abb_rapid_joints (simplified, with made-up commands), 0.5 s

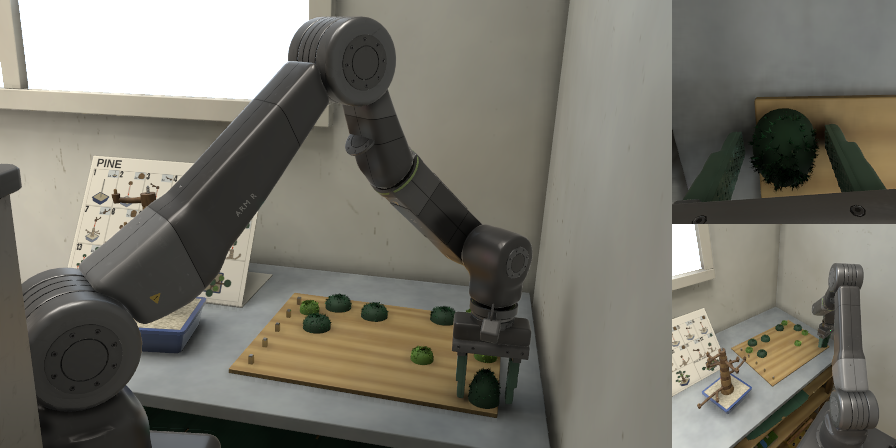R joints 52 57 74 0 49 -45, 359 -496 25, 0 0 -100, 13 99 0, 62. Torso joints 465. Base. Camera -518 -308 555, 95 5 -29, 6 -100 2
MoveAbsJ [52.4,57.0,73.6,-0.2,49.4,-44.5], v10, fine, tool0;
g_MoveTo 61.9;
Set_torso [464.8];
Set_base [0.0,0.0,0.0];

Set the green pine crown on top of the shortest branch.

MoveAbsJ [52.3,57.0,73.6,-0.2,49.5,-44.5], v10, fine, tool0;
g_MoveTo 39.1;
Set_base [-0.1,0.0,0.0];
